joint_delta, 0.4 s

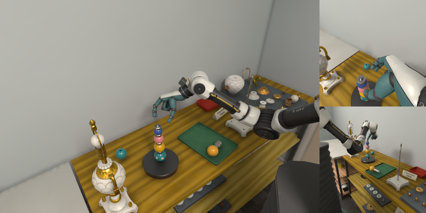R joints 24 30 99 45 -73 36, 575 -310 277, 17 56 -81, 96 -29 0, 60, tips 15 9 125, 23 84 125, 7 85 125, -10 40 66, -22 39 60. Torso joints 443. Base. Camera 302 373 855, 31 -75 -58, -94 -34 -6

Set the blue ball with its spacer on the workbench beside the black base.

R486438474451530473499t500500500m500500500r500500500l500500500 B500500500
